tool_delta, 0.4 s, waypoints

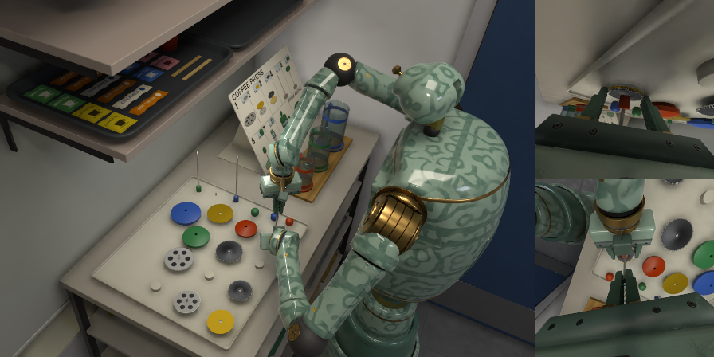R 96 1009 1005, 1 100 1, -97 1 -25, 4. L 97 1143 1005, -7 71 70, -100 -1 -9, 58. Base. Camera 1165, 4 66 75, 100 -6 0

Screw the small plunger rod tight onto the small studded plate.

R500500502501500499526 L500500500500500500497 B500500500
